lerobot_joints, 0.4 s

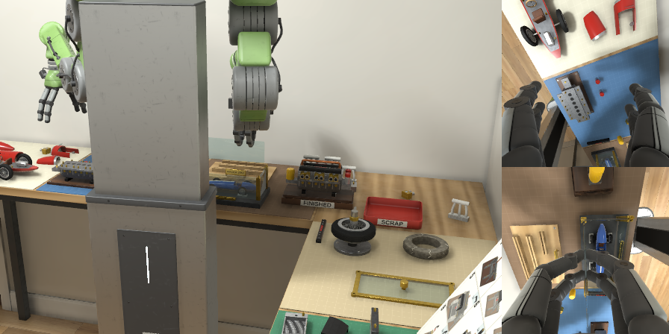R joints -13 -34 79 66 121 147 -41, 420 -118 164, -1 0 -100, -100 8 1, 0, tips 18 -6 145, 18 6 146, -18 6 146, -18 -6 146. L joints 38 11 63 35 126 141 -119, 481 507 208, 0 0 -100, 90 -44 0, 126, tips 18 74 147, 18 -74 147, -18 -74 147, -18 74 147. Torso joints 784. Base. Camera -1383 -445 733, 93 16 -34, 17 -99 0
{"right_j1.pos": -12.9, "right_j2.pos": -33.9, "right_j3.pos": 79.3, "right_j4.pos": 66.4, "right_j5.pos": 121.2, "right_j6.pos": 146.6, "right_j7.pos": -41.5, "right_grip.pos": 0, "right_thumb_x.pos": 18.4, "right_thumb_y.pos": -6.0, "right_thumb_z.pos": 145.5, "right_index_x.pos": 18.4, "right_index_y.pos": 6.2, "right_index_z.pos": 146.2, "right_middle_x.pos": -18.4, "right_middle_y.pos": 6.4, "right_middle_z.pos": 145.7, "right_ring_x.pos": -18.4, "right_ring_y.pos": -5.9, "right_ring_z.pos": 146.0, "left_j1.pos": 37.9, "left_j2.pos": 11.4, "left_j3.pos": 63.2, "left_j4.pos": 34.8, "left_j5.pos": 125.5, "left_j6.pos": 141.1, "left_j7.pos": -118.7, "left_grip.pos": 100, "left_thumb_x.pos": 18.4, "left_thumb_y.pos": 74.0, "left_thumb_z.pos": 146.6, "left_index_x.pos": 18.4, "left_index_y.pos": -74.1, "left_index_z.pos": 146.5, "left_middle_x.pos": -18.4, "left_middle_y.pos": -74.1, "left_middle_z.pos": 146.5, "left_ring_x.pos": -18.4, "left_ring_y.pos": 74.1, "left_ring_z.pos": 146.5, "t1.pos": 783.7, "forward.pos": 0.0, "left.pos": 0.0, "turn_left.pos": 0.0}

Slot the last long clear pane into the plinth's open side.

{"right_j1.pos": -12.5, "right_j2.pos": -33.0, "right_j3.pos": 77.3, "right_j4.pos": 66.4, "right_j5.pos": 122.2, "right_j6.pos": 145.3, "right_j7.pos": -40.8, "right_grip.pos": 0, "right_thumb_x.pos": 18.4, "right_thumb_y.pos": 18.8, "right_thumb_z.pos": 129.2, "right_index_x.pos": 18.4, "right_index_y.pos": -30.5, "right_index_z.pos": 119.5, "right_middle_x.pos": -18.4, "right_middle_y.pos": -29.0, "right_middle_z.pos": 120.4, "right_ring_x.pos": -18.4, "right_ring_y.pos": 30.0, "right_ring_z.pos": 120.2, "left_j1.pos": 37.9, "left_j2.pos": 11.4, "left_j3.pos": 63.2, "left_j4.pos": 34.8, "left_j5.pos": 125.5, "left_j6.pos": 141.1, "left_j7.pos": -118.7, "left_grip.pos": 100, "left_thumb_x.pos": 18.4, "left_thumb_y.pos": 74.0, "left_thumb_z.pos": 146.6, "left_index_x.pos": 18.4, "left_index_y.pos": -74.1, "left_index_z.pos": 146.5, "left_middle_x.pos": -18.4, "left_middle_y.pos": -74.1, "left_middle_z.pos": 146.5, "left_ring_x.pos": -18.4, "left_ring_y.pos": 74.1, "left_ring_z.pos": 146.5, "t1.pos": 783.7, "forward.pos": 0.1, "left.pos": 0.0, "turn_left.pos": 0.0}
